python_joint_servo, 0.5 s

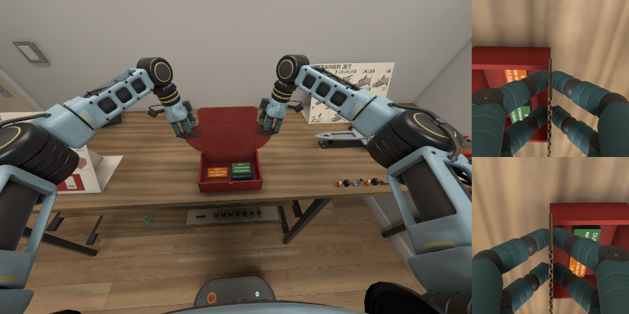R joints 91 29 -82 64 97 -91 -144, 590 -147 990, 0 21 -98, -100 0 0, 0, tips 18 -6 129, 19 6 130, -19 6 130, -19 -6 130. L joints 92 26 -83 62 97 -91 -144, 593 132 990, 0 -21 -98, 100 0 0, 0, tips 19 6 130, 19 -6 130, -19 -7 131, -19 5 130. Torso joints 669. Base. Head -4 48. Camera 134 -5 1367, 66 -4 -75, -7 -100 0
right.servo_j([1.590, 0.498, -1.426, 1.116, 1.685, -1.594, -2.509])
right.gripper.move(0.000)
right.move_thumb(0.018, -0.006, 0.129)
right.move_index(0.019, 0.006, 0.130)
right.move_middle(-0.019, 0.006, 0.130)
right.move_ring(-0.019, -0.006, 0.130)
left.servo_j([1.598, 0.455, -1.441, 1.082, 1.694, -1.583, -2.509])
left.gripper.move(0.000)
left.move_thumb(0.019, 0.006, 0.130)
left.move_index(0.019, -0.006, 0.130)
left.move_middle(-0.019, -0.007, 0.131)
left.move_ring(-0.019, 0.005, 0.130)
torso.move(0.669)
base.move(0.000, 0.000, 0.000)
head.move(-0.067, 0.839)

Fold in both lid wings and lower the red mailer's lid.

right.servo_j([1.623, 0.579, -1.480, 1.285, 1.687, -1.520, -2.116])
right.move_thumb(0.018, 0.023, 0.109)
right.move_index(0.019, -0.035, 0.092)
right.move_middle(-0.019, -0.035, 0.091)
right.move_ring(-0.019, 0.035, 0.092)
left.servo_j([1.605, 0.534, -1.454, 1.252, 1.664, -1.528, -2.113])
left.move_thumb(0.019, -0.023, 0.109)
left.move_index(0.019, 0.036, 0.092)
left.move_middle(-0.019, 0.036, 0.091)
left.move_ring(-0.019, -0.034, 0.092)
torso.move(0.667)
